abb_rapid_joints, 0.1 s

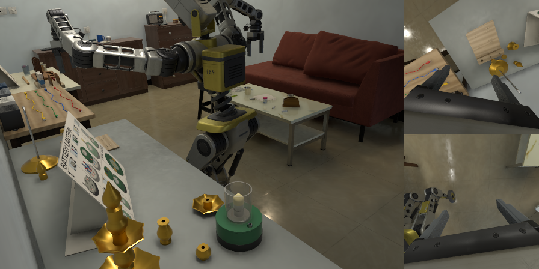R joints 143 11 94 110 42 63 73, 160 -554 275, 0 0 -100, 0 -100 0, 110. L joints 115 63 -89 75 -84 115 -129, 446 438 351, 0 0 -100, -62 79 0, 96. Torso joints 359. Base. Camera -937 1031 614, 65 -65 -41, -73 -69 -6
T_ROB_R: MoveAbsJ [142.7,11.0,93.9,110.5,41.9,63.0,72.6], vmax, fine, tool0;
T_ROB_R: g_MoveTo 110.0;
T_ROB_L: MoveAbsJ [114.8,63.0,-89.1,74.9,-84.5,115.3,-128.8], vmax, fine, tool0;
T_ROB_L: g_MoveTo 96.2;
Set_torso [358.5];
Set_base [0.0,0.0,0.0];

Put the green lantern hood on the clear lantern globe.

T_ROB_R: MoveAbsJ [142.9,11.1,93.8,110.5,41.8,62.9,72.5], vmax, fine, tool0;
T_ROB_L: MoveAbsJ [114.8,63.2,-89.0,75.2,-84.4,115.3,-128.6], vmax, fine, tool0;
Set_base [-52.4,0.9,-1.7];
